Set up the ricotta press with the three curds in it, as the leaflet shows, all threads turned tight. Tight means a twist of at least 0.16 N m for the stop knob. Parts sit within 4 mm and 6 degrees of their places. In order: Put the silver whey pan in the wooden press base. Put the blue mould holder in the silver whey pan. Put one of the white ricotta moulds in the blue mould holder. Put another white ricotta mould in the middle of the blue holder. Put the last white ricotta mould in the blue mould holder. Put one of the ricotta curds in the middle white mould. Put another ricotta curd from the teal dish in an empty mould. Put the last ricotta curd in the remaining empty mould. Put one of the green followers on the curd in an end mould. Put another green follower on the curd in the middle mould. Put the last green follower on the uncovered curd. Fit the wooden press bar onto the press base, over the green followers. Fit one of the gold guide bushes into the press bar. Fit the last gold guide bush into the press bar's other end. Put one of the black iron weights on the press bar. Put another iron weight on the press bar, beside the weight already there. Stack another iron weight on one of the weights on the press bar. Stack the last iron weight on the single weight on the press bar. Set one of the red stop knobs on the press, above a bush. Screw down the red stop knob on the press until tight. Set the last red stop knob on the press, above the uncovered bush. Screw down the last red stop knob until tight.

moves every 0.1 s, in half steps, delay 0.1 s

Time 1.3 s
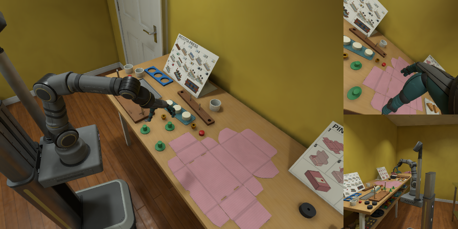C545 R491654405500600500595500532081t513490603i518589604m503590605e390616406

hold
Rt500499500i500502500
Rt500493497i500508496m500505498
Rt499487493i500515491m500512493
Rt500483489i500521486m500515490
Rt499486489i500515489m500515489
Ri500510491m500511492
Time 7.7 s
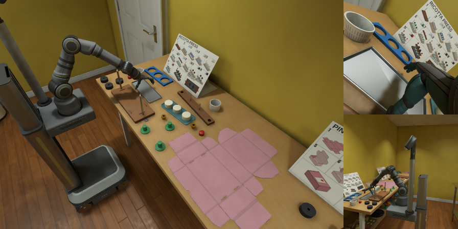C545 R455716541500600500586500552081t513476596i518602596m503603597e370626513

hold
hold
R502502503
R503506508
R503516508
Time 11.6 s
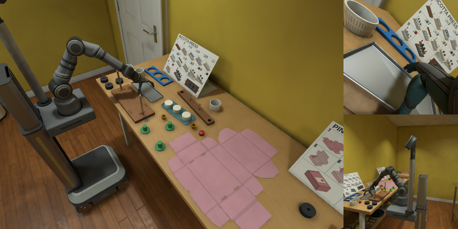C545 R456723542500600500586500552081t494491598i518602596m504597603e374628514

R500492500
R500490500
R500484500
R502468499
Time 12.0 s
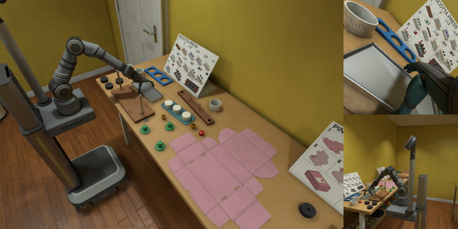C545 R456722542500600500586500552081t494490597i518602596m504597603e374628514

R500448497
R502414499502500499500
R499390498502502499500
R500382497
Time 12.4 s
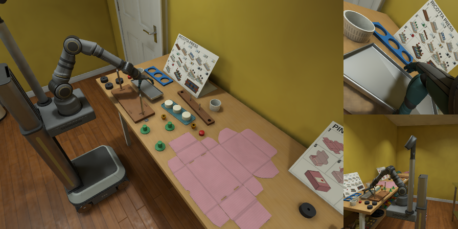C545 R456715542500600500586500552081t494490597i518602596m504597603e370626514

R500390497
R500410493501502502500
R499428486
R493438465503502500500
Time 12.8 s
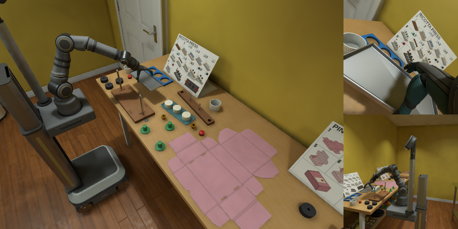C545 R456698542500600501586499551081t494490597i518602596m504597603e363622511

R490440444502502499500
R484454429502504499500
R479472423
R470504422
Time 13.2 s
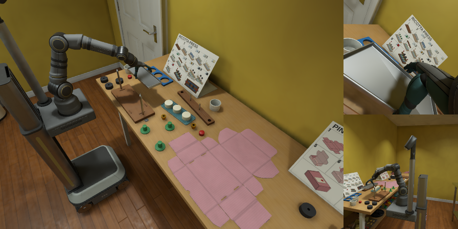C545 R454688535501600502587499550081t494490597i518602596m504597603e359619505

R462532421503502500500
R452558424
R444576430503504500500
R439582441
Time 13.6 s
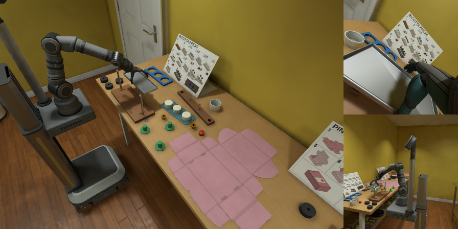C545 R448691522501600503588498548081t494490597i518602596m504597603e354616496

R441582449
R446574459
R450568465
R463556475
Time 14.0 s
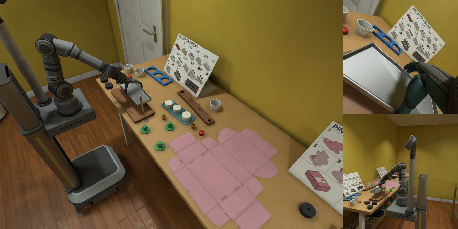C545 R439704513501600504588497547081t494490597i518602596m504597603e351616491

R478546484
R491528492
hold
R500504500
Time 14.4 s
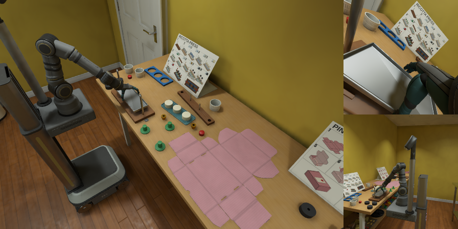C545 R434712510501600504588498547081t494490597i518602596m504597603e352616492

hold
hold
hold
hold
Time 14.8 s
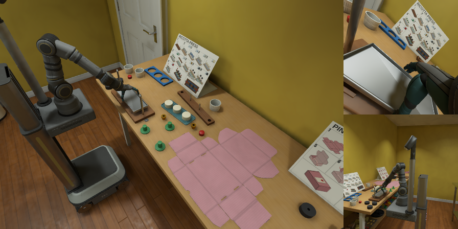C545 R434713510501600504588498547081t494490597i518602596m504597603e353616492

hold
R502502499
R502508499500502497500
R502512499
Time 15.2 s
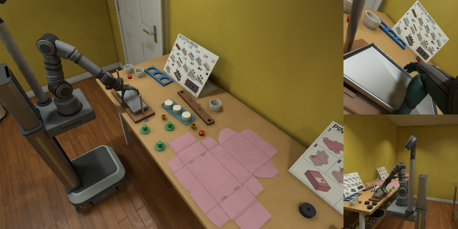C545 R434713510501600504588498547081t494490597i518602596m504597603e353616493

R502512499
R503512500500500500500
R503510500
R501512502
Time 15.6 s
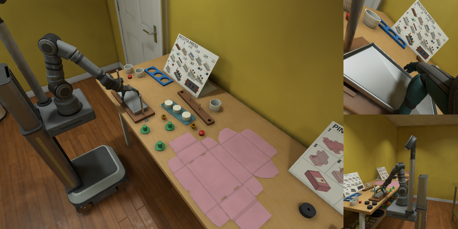C545 R434715510502600504589497546081t494490597i518602596m504597603e354616494

R500510500
R500510500
hold
R500504500
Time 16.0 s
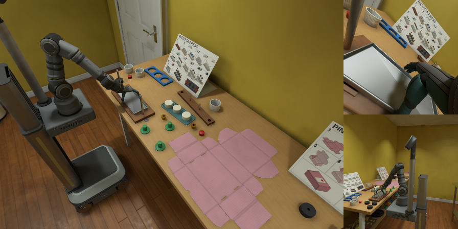C545 R434717510501600504588497546081t494490597i518602596m504597603e356617496

hold
hold
hold
R503500500t500512502m500485502
Rt500504501m500495501
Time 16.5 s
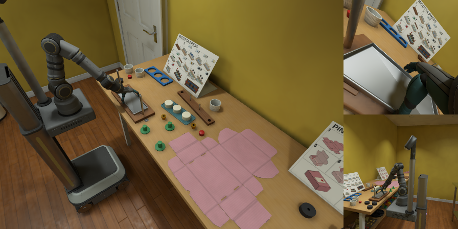C545 R434718510501600504588497547081t494490597i518602596m504597603e356617496

Rt500499500i500501500m500501500
Rt500499500i500502499m500501500
R500500500t500498499i500502498m500501499
Rt500497499i500503497m500502498
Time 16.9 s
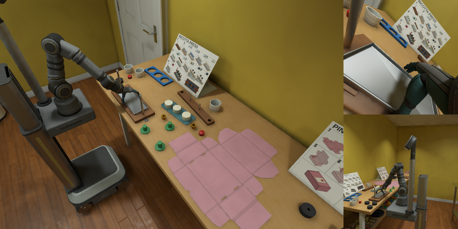C545 R434718510501600504588497547081t494489597i518603596m504599602e356617496

Rt500494498i500504496m500505495
Rt509491499i500502498m500506494
Rt513491499i500499501m500504496
Rt514493499i500497503m500501498
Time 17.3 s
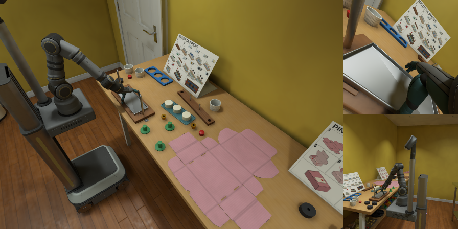C545 R434718510501600504588497547081t499481596i518607592m504604597e356617496

R502498499t510496499i500497503
R502484499t506498499
R500468500
R493458508t502500500
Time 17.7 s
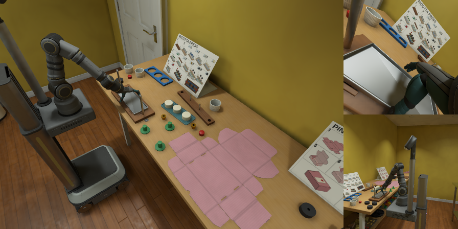C545 R434717510501600504588497547081t511475595i518604596m504604596e356617496

R487456515500498500500
R482460526
R481462537
R480462550
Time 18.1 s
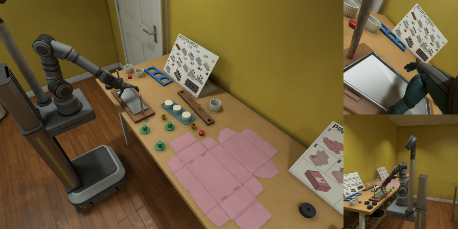C545 R432710512501600504588497547081t512476595i518603596m504604596e349615489

R485462562500498500500
R492460579498498501500
R504458595498496501500
R519458611498496501500
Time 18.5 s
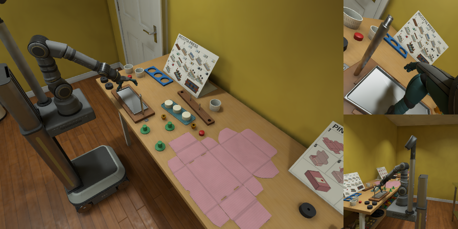C545 R429704523501600504588497548081t512476595i518603596m504604596e345615486

R534462623498494501500
R549470626
R560476625500494500500
R571484622500494500500
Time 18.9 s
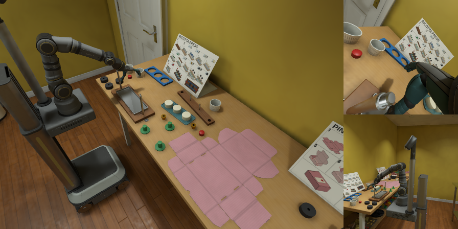C545 R435698542501600502586498551081t512476595i518603596m504604596e350615493

R578492619500494500500
R586504616500494500500
R592512611500496500500e580558592
R596524603500496500500
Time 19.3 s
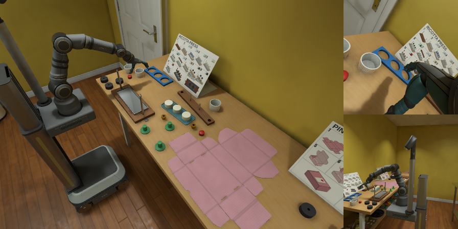C545 R447697561500600501584499554081t512476595i518603596m504604596e362620506

R598534599499496498500
R598548591499494498500
R596558583
R584568567
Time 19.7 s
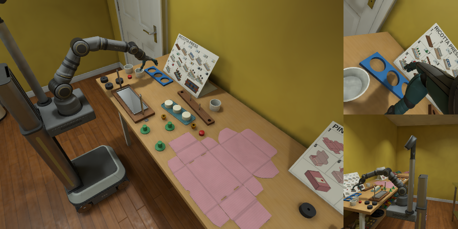C545 R463702578499600500583500556081t512476595i518603596m504604596e376633521

R569572548502498499500
R546566530502498499500m500499501
R528556514
R512536506
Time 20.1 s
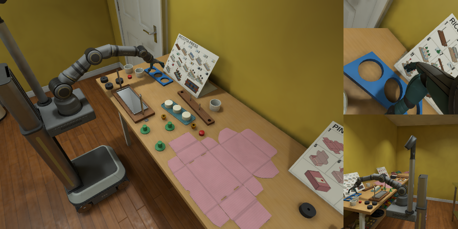C545 R473713586499600500582501557081t512476595i518603596m504604596e387651527

hold
hold
hold
hold
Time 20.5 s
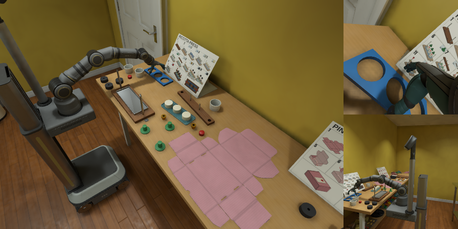C545 R474717586500600500582500557081t512476595i518603596m504603597e389655528

hold
hold
hold
R500498497
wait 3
R502508499t500502501i500498501m500498501
R502520499i500496502
R500526497t500501501i500498501
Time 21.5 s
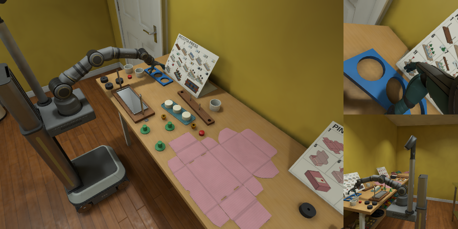C545 R474717586500600500582500557081t512477595i518602596m504602597e389654528

R500526497t500502501i500497501
R500522497t500507504i500494503m500497501
R500518500t500499500i500501500m499500500
Rt500498499m500501500
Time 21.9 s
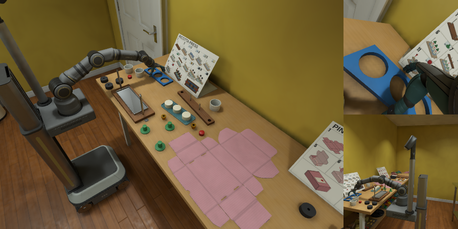C545 R474721586500600500582500557081t512481598i517597599m504600598e390656528

R500504500
hold
hold
Rt487500499m500486506
Rt486510504m500484506
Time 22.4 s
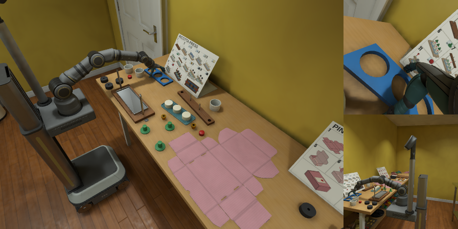C545 R474723586500600500582500557081t513478596i518601597m504602598e390656528

Rt490519506m500484505
Rt498521506m500503502
Rt502525504m500501501
Rt500527502m499487501
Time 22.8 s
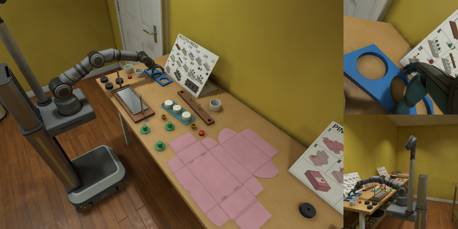C545 R474722586500600500582500557081t500490601i518601597m504590604e390656528

Rt497525500m499481501
Rt497524500
Rt499524501
Rt501523501
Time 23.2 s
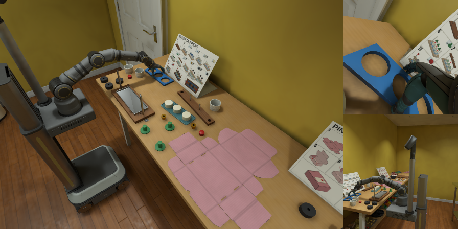C545 R474723586500600500582500557081t498499602i518601597m503596603e390656528

Rt503523501
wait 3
R502498499
R502496499
hold
R500494500
R500492500
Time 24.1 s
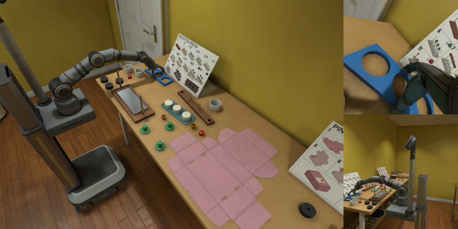C545 R474722586500600500582500557081t498500603i518601597m503597603e390656528

R500488500
R500484500
R500468497
R499450496
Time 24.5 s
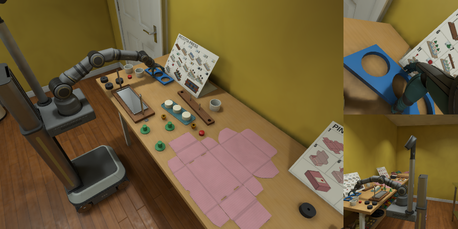C545 R474721586500600500582500557081t498500603i518601597m503597603e390656528

R496432485500502500500
R491422469
R485420441500504500500
R477422414
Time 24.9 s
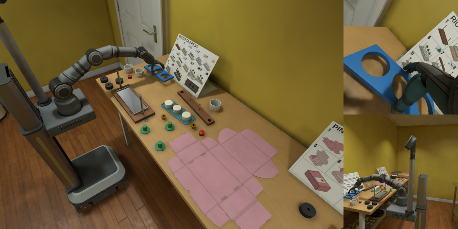C545 R474712584500600500582500557081t498500603i518601597m503597603e388651527

R469430393501504502500
R459440378501504502500
R453454370501504502500
R448466366501504502500
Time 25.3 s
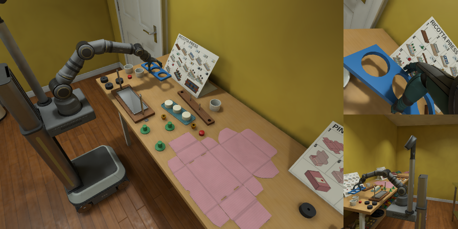C545 R470701569500600501584499555081t498500603i518601597m503597603e381635518

R445476366500504503500
R441482367500504503500
R436488367500504503500
R432494368501504502500
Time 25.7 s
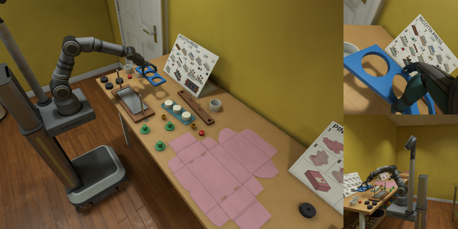C545 R461696548499600502585500553081t498500603i518601597m503597603e371623505

R427500372501504502500
R424506377501504502500
R421512387500504503500
R421516397500504503500
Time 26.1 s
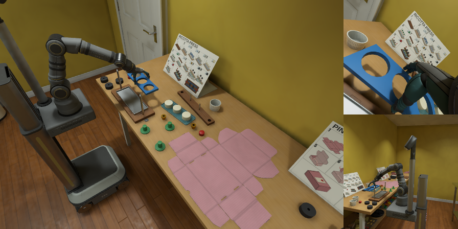C545 R449695527499600503586499551081t498500603i518601597m503597603e359617495

R426522413
R433528433
R453538455
R471546475
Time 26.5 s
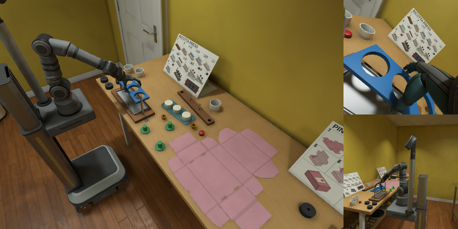C545 R437699512499600503587500549081t498500603i518601597m503597603e347615490

R487550487
R496550495
R499538498
hold
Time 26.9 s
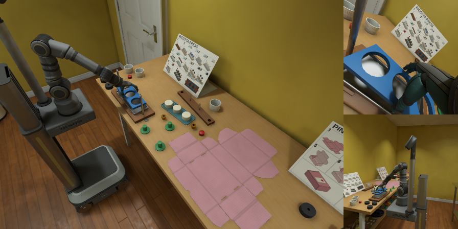C545 R433706509498600503587500549081t498500603i518601597m503597603e348615490

hold
hold
hold
hold
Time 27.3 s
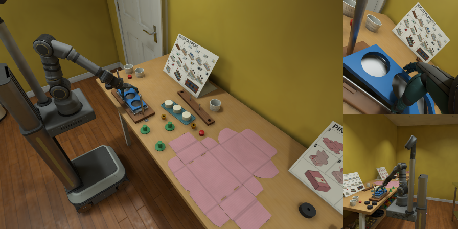C545 R433709509498600503587500549081t498500603i518601597m503597603e350615490

hold
R504498502
hold
R502500503
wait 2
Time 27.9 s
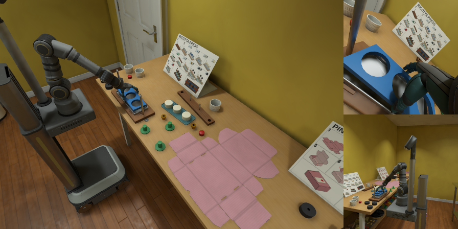C545 R433709509498600503587500549081t498500603i518601597m503597603e350615490

hold
hold
R502500499500498500500
R500504497498494501500
R502508496
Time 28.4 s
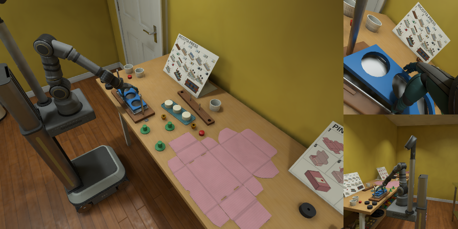C545 R433709509498600503587500550081t498500603i518601597m503597603e350615490

R500512497
R502512499497498500500
R500512500
R500512500
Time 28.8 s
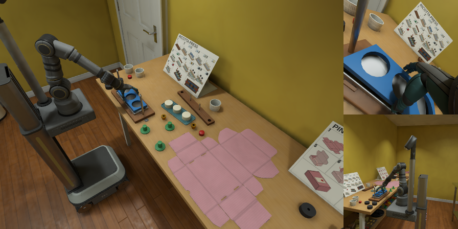C545 R433711508497600502586501552081t498500603i518601597m503597603e352616491

R500512500500500500500
R502510499
R502508499
R502506499
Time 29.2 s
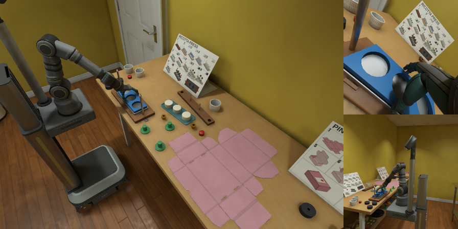C545 R433713508497600501585501552081t498500603i518601597m503597603e353616491

hold
hold
hold
Rt501517501m500484503
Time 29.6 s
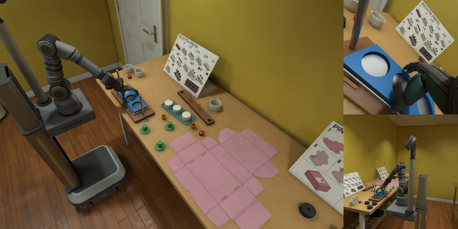C545 R433714508498600501585501552081t498501603i518601597m503597603e354616491

R501500502t500505501m500494502
R502490506t500499500m500501500
R503478513t500499500i500502499m500501499
R504466535500498500500t500499500i500503498m500502498
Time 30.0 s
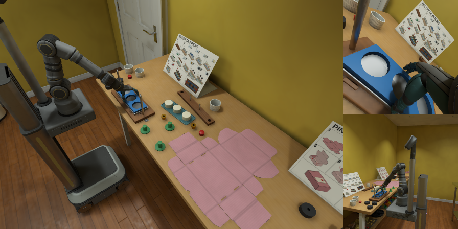C545 R433713509498600501585501552081t498498603i518601597m503599603e354616491

R506460561500494500500t500499500i500503497m500502498
R509454591500490500500t505488497i500507494m500506495
R510452616500486500500t509482494i500507494m500506494
R508450630500484500500t510483494i500505496m500503497
